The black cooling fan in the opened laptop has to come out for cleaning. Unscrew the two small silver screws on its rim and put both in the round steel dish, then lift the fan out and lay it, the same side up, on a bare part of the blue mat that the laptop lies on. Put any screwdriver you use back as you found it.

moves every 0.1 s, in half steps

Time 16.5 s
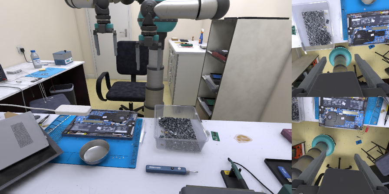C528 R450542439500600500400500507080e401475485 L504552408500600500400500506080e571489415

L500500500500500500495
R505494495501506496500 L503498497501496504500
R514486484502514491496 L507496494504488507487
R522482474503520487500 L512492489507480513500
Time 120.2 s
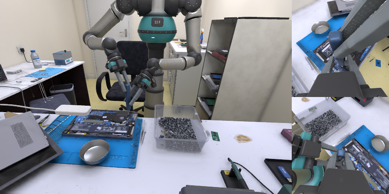C528 R479577404537582457424500435019e416527484 L479595404447571453434500575036e572550462

L500502500500500500464
hold
hold
hold
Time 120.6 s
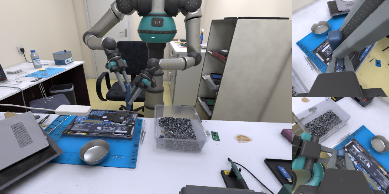C528 R479577404537582457424500435019e416527484 L479595404447571454434500575019e572550462

hold
hold
hold
hold
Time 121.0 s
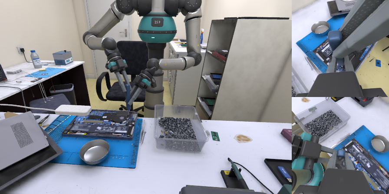C528 R479577404537582457424500435019e416527484 L479595404447571454434500575019e572550462

hold
hold
hold
hold
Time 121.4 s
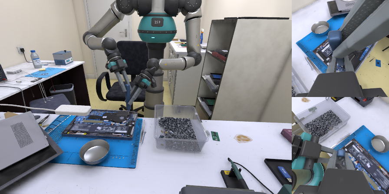C528 R479577404537582457424500435019e416527484 L479595404447571454434500575019e572550462

hold
hold
hold
hold
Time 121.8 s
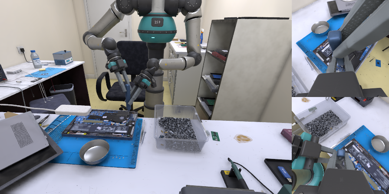C528 R479577404537582457424500435019e416527484 L479595404447571454434500575019e572550462

hold
hold
hold
hold
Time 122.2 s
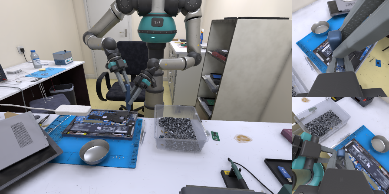C528 R479577404537582457424500435019e416527484 L479595404447571454434500575019e572550462

hold
hold
hold
hold
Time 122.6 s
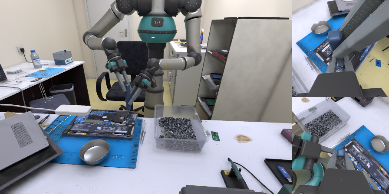C528 R479577404537582457424500435019e416527484 L479595404447571454434500575019e572550462

hold
hold
hold
hold
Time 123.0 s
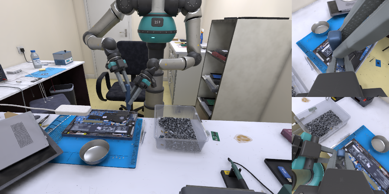C528 R479577404537582457424500435019e416527484 L479595404447571454434500575019e572550462

hold
hold
hold
hold
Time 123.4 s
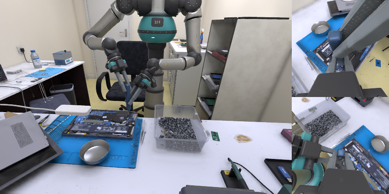C528 R479577404537582457424500435019e416527484 L479595404447571454434500575019e572550462

R500502500
L500504500
R498504500 L500504500
R499504502 L500504500
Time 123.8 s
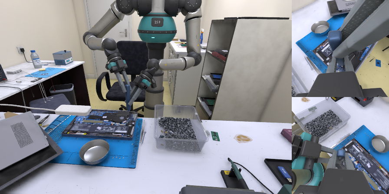C528 R479577404537582457424500435019e416527484 L479596404447571454434500575019e572550462

hold
hold
R500500500 L502500500
hold
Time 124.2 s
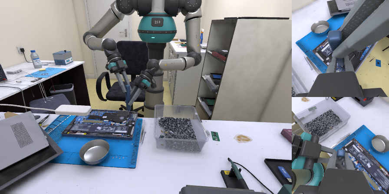C528 R479578404537582457424500435019e416527484 L479596404447571454434500575019e572550462

hold
L500500500
hold
hold
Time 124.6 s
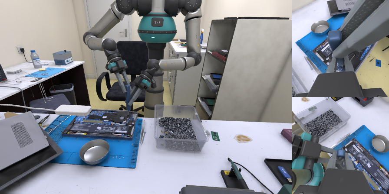C528 R479578404537582457424500435019e417527484 L479596404447571454434500575019e572550462

hold
hold
hold
hold
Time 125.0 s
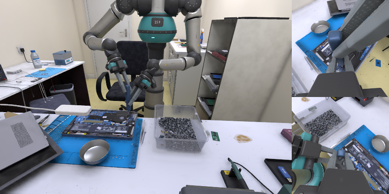C528 R479578404537582457424500435019e417527484 L479596404447571454434500575019e571550462

hold
hold
hold
hold
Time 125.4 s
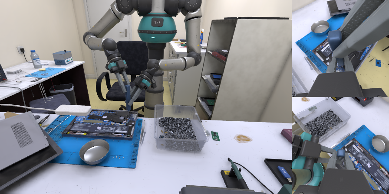C528 R479578404537582457424500435019e417527484 L479596404447571454434500575019e571550462

hold
hold
hold
hold
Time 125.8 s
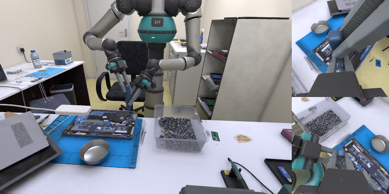C528 R479578404537582457424500435019e416527484 L479596404447571454434500575019e571550462

hold
hold
hold
hold
